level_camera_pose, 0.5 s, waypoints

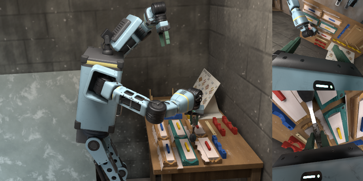R 315 764 1604, 5 97 23, -97 -1 24, 21. L 158 288 1703, 15 96 -24, -17 26 95, 110. Base. Camera 877, -2 32 95, 100 5 0
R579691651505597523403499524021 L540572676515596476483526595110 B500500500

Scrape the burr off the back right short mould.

R581690667501594535400499506000
